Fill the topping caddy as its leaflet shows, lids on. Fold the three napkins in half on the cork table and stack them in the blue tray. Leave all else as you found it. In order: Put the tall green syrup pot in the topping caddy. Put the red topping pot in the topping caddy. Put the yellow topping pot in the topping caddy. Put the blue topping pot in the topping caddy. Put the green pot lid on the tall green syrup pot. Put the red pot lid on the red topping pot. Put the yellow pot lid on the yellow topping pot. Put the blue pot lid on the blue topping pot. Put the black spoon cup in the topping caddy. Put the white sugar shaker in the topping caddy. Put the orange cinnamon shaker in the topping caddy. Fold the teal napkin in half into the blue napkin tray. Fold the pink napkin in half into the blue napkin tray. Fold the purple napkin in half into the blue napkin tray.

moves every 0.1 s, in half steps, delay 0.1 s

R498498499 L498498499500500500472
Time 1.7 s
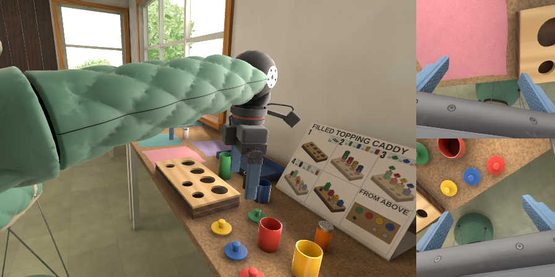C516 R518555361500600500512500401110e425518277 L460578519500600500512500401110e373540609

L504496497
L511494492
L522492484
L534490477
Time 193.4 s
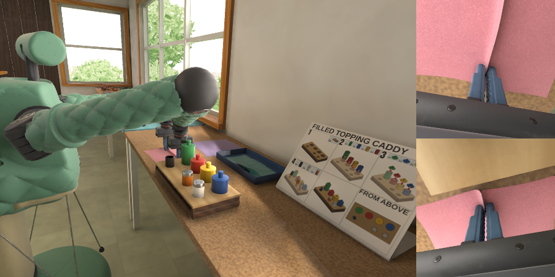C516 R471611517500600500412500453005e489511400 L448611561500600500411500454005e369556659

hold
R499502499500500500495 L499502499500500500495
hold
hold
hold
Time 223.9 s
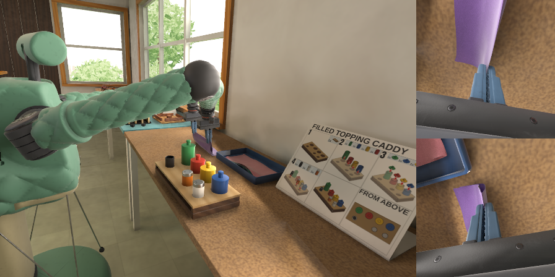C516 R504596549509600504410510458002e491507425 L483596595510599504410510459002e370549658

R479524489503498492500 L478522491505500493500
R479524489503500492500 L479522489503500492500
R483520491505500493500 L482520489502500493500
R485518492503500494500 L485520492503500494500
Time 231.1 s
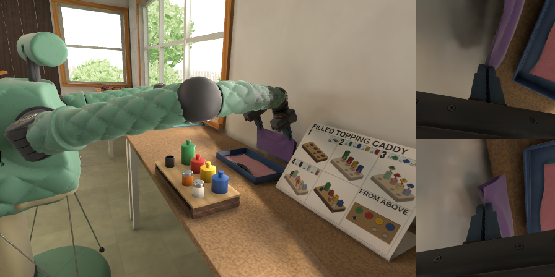C516 R597572508545586522423550460002e490516397 L574572551545586523423550461002e433535590

hold
hold
R496502498 L496502501
R494510500 L496510501
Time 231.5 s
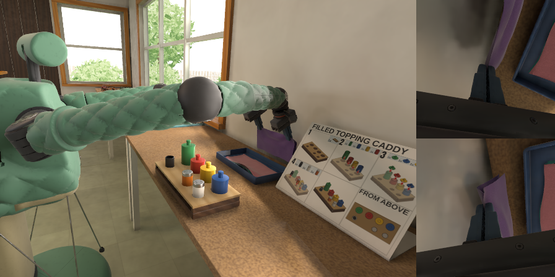C516 R597573507545586522423550460002e490516397 L574573551545586523423550461002e432535590

R494520500e511516517 L496520501
R494524500 L494524500
R489524497 L489524497
R483522494 L482522495
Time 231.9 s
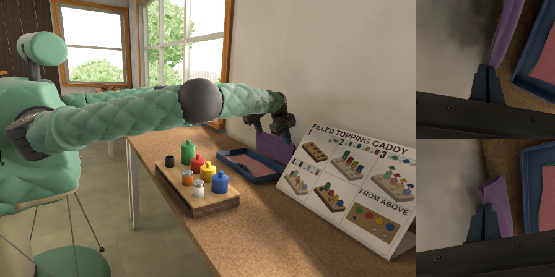C516 R596578507545586522423550460002e490517396 L573578551545586523423550461002e432538592

R476514489 L476514492
R469506487 L471506489
R467500484 L465500486
R467498484 L465500486
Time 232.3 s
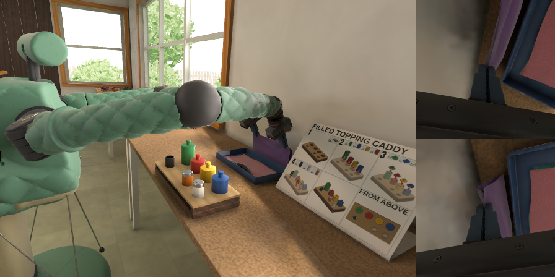C516 R589581503545586522423551460002e489518390 L566581548545586523423551461002e430539597

R467500484 L467502487e501508501
R468502486 L468502486e500504500
R468502486e499504493 L468502486
R468504486 L469504487
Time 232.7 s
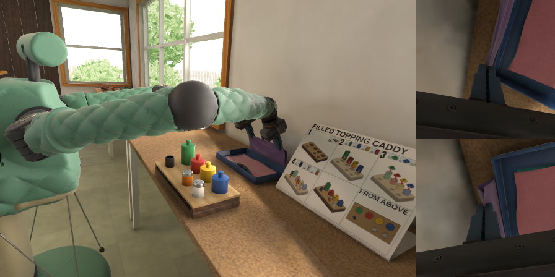C516 R583582500545586522423551460002e486517384 L560582544545586523423551461002e428538601

R469504487 L469504487
R469506487 L469508487
R471506486 L469506487
R471506486 L471506489
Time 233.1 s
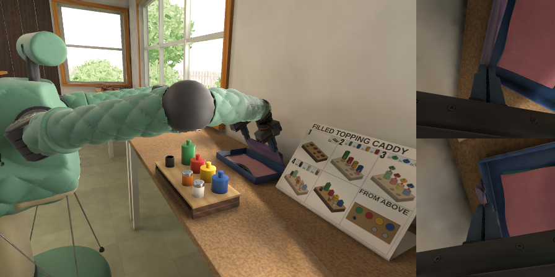C516 R577585497545586522423550460002e484518379 L553584541545586523423550461002e426538604

R469508487 L471508489
R472510488 L474510489
R475512488501500499500 L474512489
R476514489 L474514489501500499500
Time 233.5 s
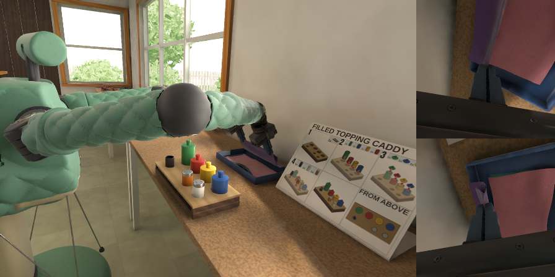C516 R572587494546586523424551461002e482519374 L549587539545586523423550461002e425540606

R474516489501500499500e500510494 L475514490
R476514489 L476514492500500497500
R476514489500500497500 L476516492500500497500
R478514491500500497500 L479516492501500499500
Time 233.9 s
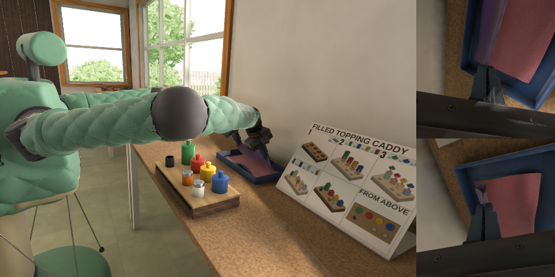C516 R566592492547585524424553461002e481520369 L543592536547585523424552462002e424542609

R481516491500500497500 L479516492501500499500
R482516492501500499500 L480516494502500496500e504510496
R483514494501500499500 L483516494
R483514494500500497500 L483514494
